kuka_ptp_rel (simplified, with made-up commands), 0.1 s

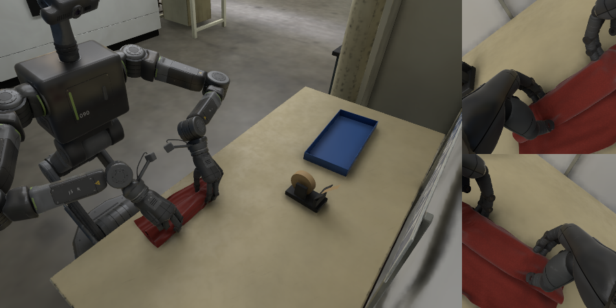R joints 78 40 -83 108 44 -64 70, 534 -81 823, 0 18 -98, 99 14 3, 37, tips 15 18 125, 23 69 125, 4 71 127, -10 42 58, -22 42 52. L joints 76 37 -80 106 44 -66 69, 535 67 820, -1 -18 -98, -99 14 -1, 40, tips 18 -14 125, 24 -70 127, 7 -68 127, -10 -42 58, -21 -41 53. Torso joints 222. Base. Camera 1045 -429 1592, -48 60 -64, 78 63 0

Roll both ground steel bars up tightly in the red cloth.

R: PTP_REL {A1 0.02, A2 0.01, A3 0.06, A4 0.05, A5 0.04, A6 -0.07, A7 -0.02}
R: GRIP(62.2)
R: SET_thumb({thumb_x -0.2, thumb_y -5.4, thumb_z -0.2})
R: SET_index({index_x 0.1, index_y 4.3, index_z -0.1})
R: SET_middle({middle_x 1.0, middle_y 4.8, middle_z -0.1})
R: SET_ring({ring_x 0.0, ring_y -0.1, ring_z 2.1})
L: GRIP(59.1)
L: SET_thumb({thumb_x -0.5, thumb_y 4.7, thumb_z -0.2})
L: SET_index({index_x -0.1, index_y -4.0, index_z -0.5})
L: SET_middle({middle_x -0.2, middle_y -4.6, middle_z -0.5})
